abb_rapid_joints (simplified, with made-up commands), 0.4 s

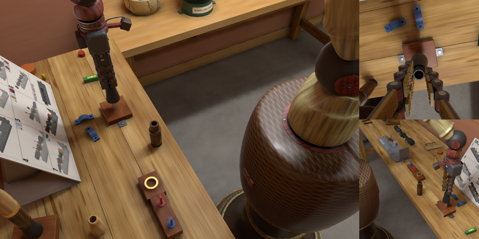R joints 35 16 29 86 0 49 -35, 514 -336 1011, -1 1 -100, 0 -100 -1, 19. Torso joints 261. Camera 521 362 1632, -19 -60 -77, -95 32 -1
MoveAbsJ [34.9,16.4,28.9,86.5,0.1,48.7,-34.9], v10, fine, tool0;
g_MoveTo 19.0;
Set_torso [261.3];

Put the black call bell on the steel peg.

MoveAbsJ [35.1,18.3,30.4,86.3,-0.2,45.2,-34.9], v100, fine, tool0;
g_MoveTo 11.6;
